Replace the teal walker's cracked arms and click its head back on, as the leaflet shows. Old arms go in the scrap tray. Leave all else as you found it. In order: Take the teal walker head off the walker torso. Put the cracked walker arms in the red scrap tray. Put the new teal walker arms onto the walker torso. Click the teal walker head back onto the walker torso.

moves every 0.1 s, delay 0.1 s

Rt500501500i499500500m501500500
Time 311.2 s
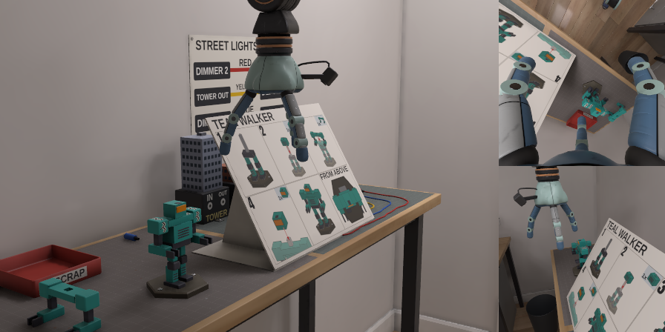C510 R512538499499600500449500414142t500418647i571541647m429541647e589454463

R503501495500501500500t500512500i490494500m510494500
R508501486500503500500
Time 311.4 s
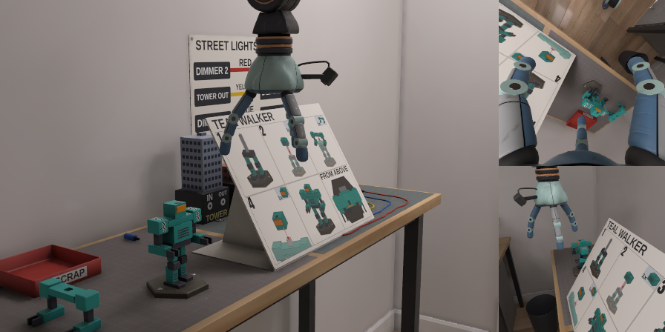C510 R513538498499600500448500414140t500422647i568539647m432539647e589454462

R513501474500506500500t500510499i491495499m509495499
R518502465500509500500t500507499i491495499m509495499
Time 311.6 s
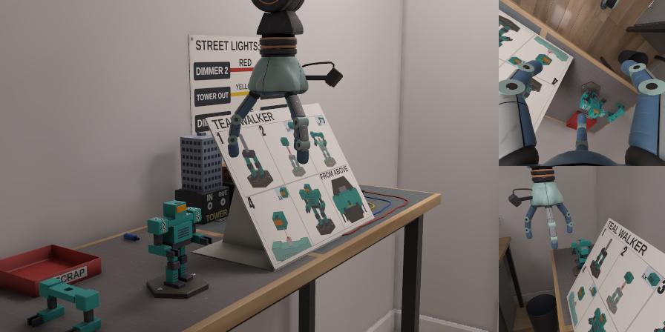C510 R515538494499600500446500416125t500429647i561535647m439535647e591453461

R521503460500510499500t500506500i490495500m510495500
R522504459499510499500t500505500i490494500m510494500
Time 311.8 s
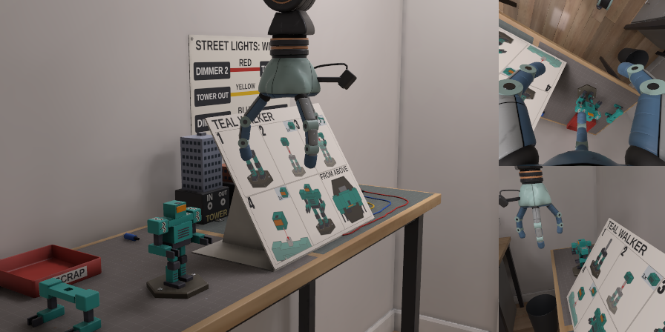C510 R519539486499600501440500420115t500434646i556532646m444532646e596451459

R519503464499508499500t500506500i489494500m511494500
R515502473499506499500t500507500i490494500m510494500
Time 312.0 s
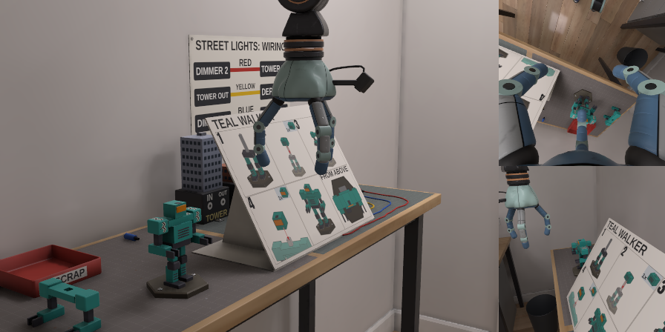C510 R524540477499600501434500425103t500437647i550529647m450529647e602449456

R509501484499504500500t500508500i490494500m510494500
R503501494t500509500i490494500m510494500
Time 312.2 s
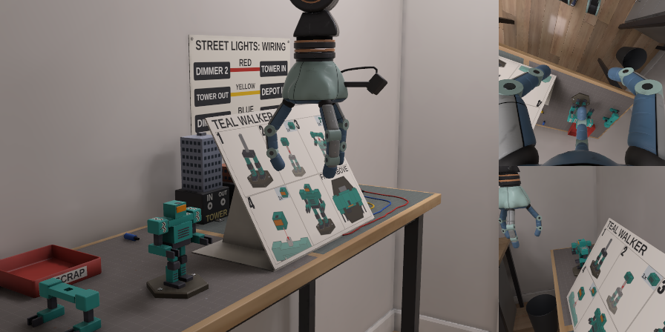C510 R527540472500600500431500428091t500441646i544525647m456525647e606449455

R500500499t500509500i490494500m510494500
Rt500509500i490494500m510494500
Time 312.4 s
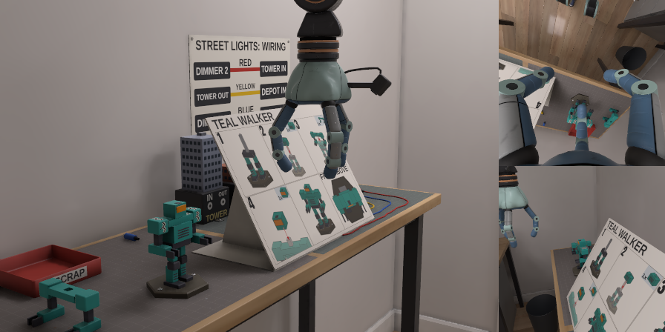C510 R527540471499600500431500428078t500447646i538522647m462522647e607448454

Rt500511500i490494500m510494500
Rt500512500i496497500m504497500 B503502499
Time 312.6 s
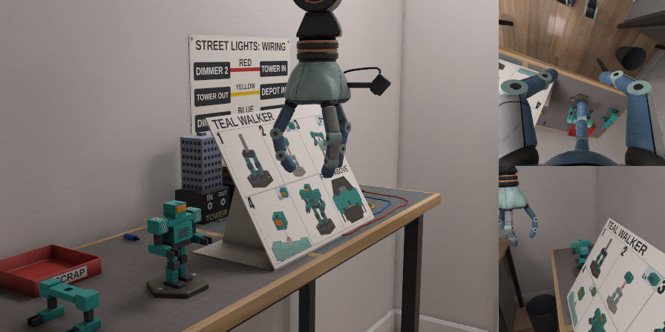C510 R527540471500600500431500428065t500453647i532519647m468519647e607448454

Rt500512500i496498500m504498500 B511506496
Ri499500500m501500500 B524513492
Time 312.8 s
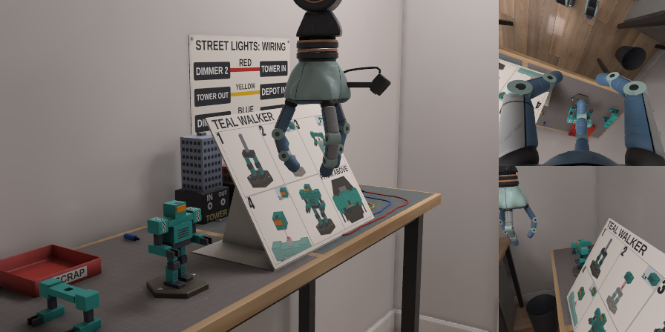C510 R526540472499600500430499428053t500462647i529516647m471516647e605448454

Rt500506499i489494497m511494497 B536519489
Rt500504500i499499500m501499500 B545524486
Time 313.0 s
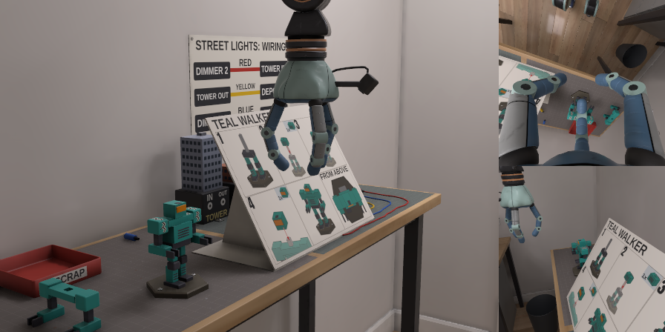C510 R520540473499600500429499429049t500466647i527516647m473516647e602448455

Rt500507498i492495497m508495497 B550527484
Rt500515495i485491493m515491493 B553529483
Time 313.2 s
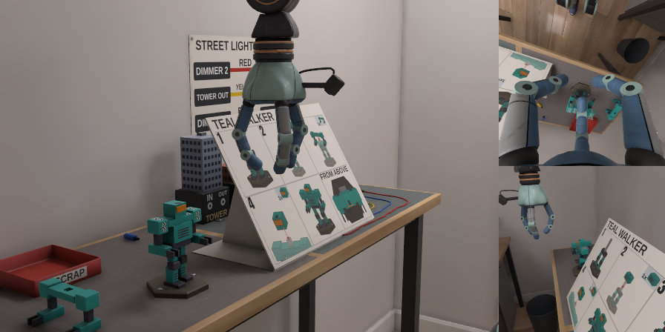C510 R508540476499600500428499431041t500469646i523513646m477513646e591448455

Rt500500501i503502501m497502501 B551528484
B548526485
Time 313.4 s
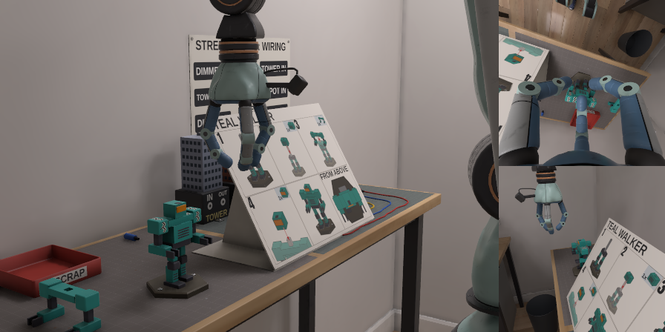C510 R496540479500600500426499433022t500477643i515509642m485509642e578448456

B541523487
B532517490
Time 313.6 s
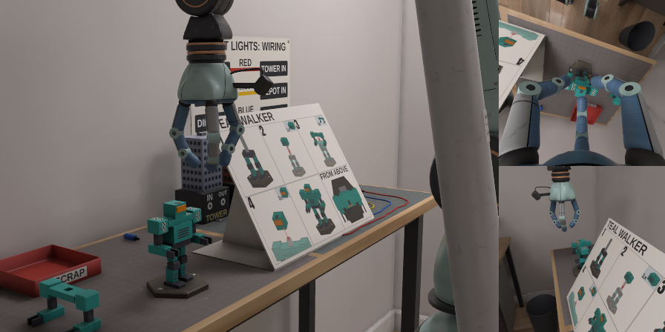C510 R482540483500600500424500435041t500471647i524514646m476514646e560448458

Rt500499500 B520511493
hold
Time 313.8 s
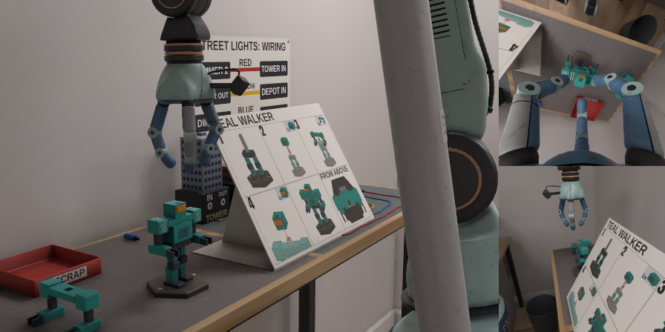C510 R477540484500600500424500435043t500470647i526515646m474515646e556448459

hold
hold
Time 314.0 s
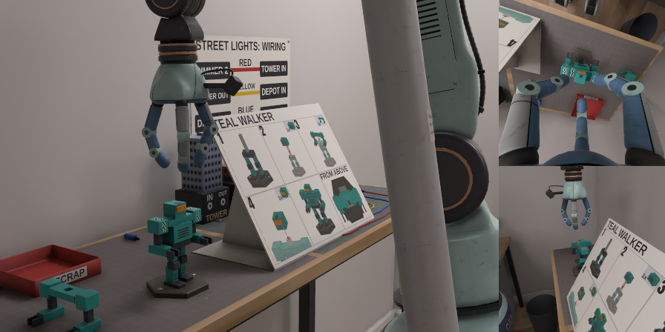C510 R476540484500600500424500436044t500470647i526515646m474515646e554448459

hold
hold
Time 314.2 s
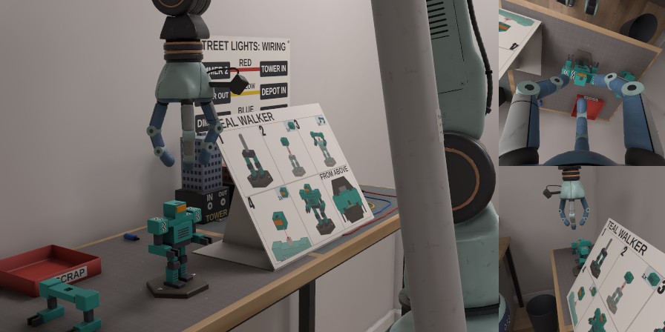C510 R478540484499600500424499436044t500470647i526515646m474515646e555448459

hold
hold
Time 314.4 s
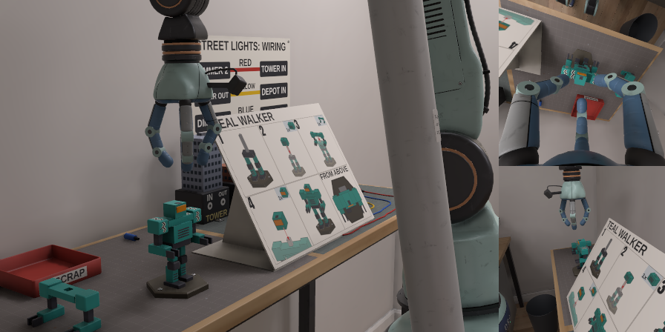C510 R477540484500600500424500436044t500470647i526515646m474515646e555448459

R494509503500501500500
R487519505500502500500
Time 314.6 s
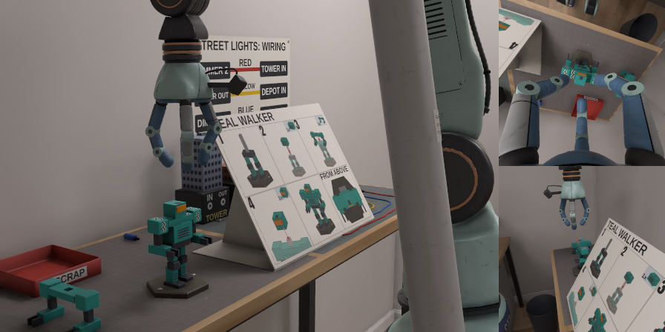C510 R477540484499600500423499436044t500470647i526515646m474515646e555448459

R486527506500502500500
R490531505
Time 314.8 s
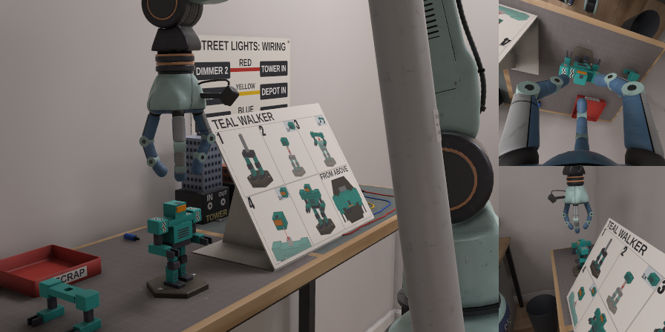C510 R473546486500600500422500437044t500470647i526515646m474515646e550449460

R495529502
R498524501
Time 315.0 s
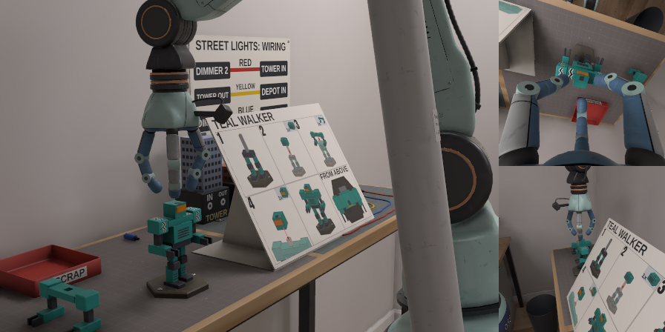C510 R471553487500600500422500437044t500470647i526515646m474515646e546450462

R500516500
R500508500
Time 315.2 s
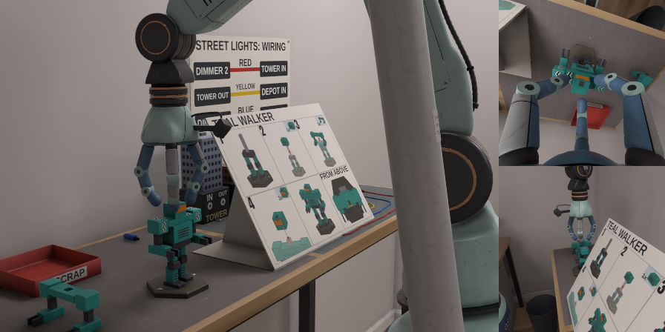C510 R471557487500600500422500437044t500470647i526515646m474515646e543451463

R501504500
hold
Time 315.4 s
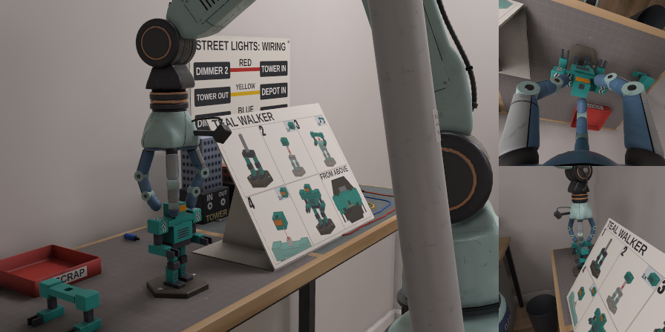C510 R471559487500600500422500437044t500470647i526515646m474515646e542452463

R500500500
hold
Rt500504500i497498500m503498500
R501500499t500507498i492495497m508495497
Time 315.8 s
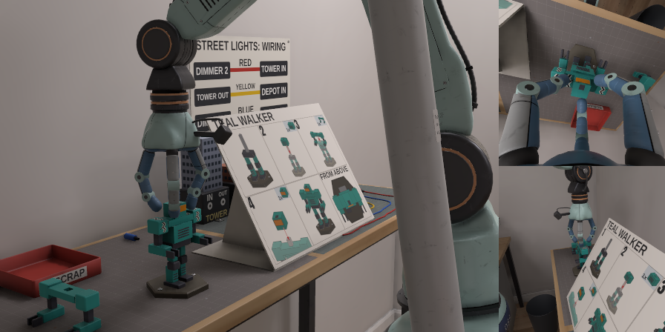C510 R471559487500600500422500437044t500470647i526515646m474515646e542452463

R503501499t500504500i497498500m503498500
Rt500504501i497498501m503498501
